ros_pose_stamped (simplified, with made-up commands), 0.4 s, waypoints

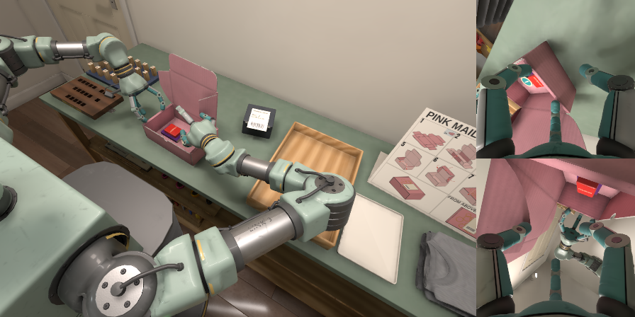R 485 46 150, 45 87 -22, -88 47 9, 85, tips 0 -51 147, 44 25 147, -43 25 147. L 488 247 77, -4 -44 -90, 7 89 -44, 84, tips 0 50 147, 43 -25 146, -43 -26 147. Base. Camera 75 -343 680, 54 25 -80, 50 -86 7
right_pose: {position: {x: 0.4847, y: 0.0456, z: 0.1498}, orientation: {x: -0.375, y: 0.687, z: 0.350, w: 0.515}}
right_gripper: {position: 0.0847}
right_thumb: {thumb_x: 0.0000, thumb_y: -0.0511, thumb_z: 0.1468}
right_index: {index_x: 0.0436, index_y: 0.0249, index_z: 0.1468}
right_middle: {middle_x: -0.0431, middle_y: 0.0249, middle_z: 0.1465}
left_pose: {position: {x: 0.4879, y: 0.2466, z: 0.0771}, orientation: {x: -0.041, y: -0.973, z: 0.226, w: 0.010}}
left_gripper: {position: 0.0845}
left_thumb: {thumb_x: 0.0000, thumb_y: 0.0502, thumb_z: 0.1465}
left_index: {index_x: 0.0431, index_y: -0.0254, index_z: 0.1465}
left_middle: {middle_x: -0.0435, middle_y: -0.0256, middle_z: 0.1466}
base: {forward: 0.0000, left: 0.0000, turn_left: 0.000}

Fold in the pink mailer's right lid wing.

right_pose: {position: {x: 0.4679, y: -0.0199, z: 0.1502}, orientation: {x: -0.472, y: 0.648, z: 0.420, w: 0.426}}
right_gripper: {position: 0.0859}
right_thumb: {thumb_x: 0.0000, thumb_y: -0.0518, thumb_z: 0.1468}
right_index: {index_x: 0.0439, index_y: 0.0250, index_z: 0.1468}
right_middle: {middle_x: -0.0432, middle_y: 0.0250, middle_z: 0.1465}
left_pose: {position: {x: 0.4871, y: 0.2477, z: 0.0598}, orientation: {x: -0.034, y: -0.977, z: 0.208, w: 0.019}}
left_gripper: {position: 0.0889}
left_thumb: {thumb_x: 0.0000, thumb_y: 0.0501, thumb_z: 0.1465}
left_index: {index_x: 0.0481, index_y: -0.0194, index_z: 0.1475}
left_middle: {middle_x: -0.0530, middle_y: -0.0130, middle_z: 0.1468}
base: {forward: -0.0001, left: 0.0000, turn_left: 0.000}
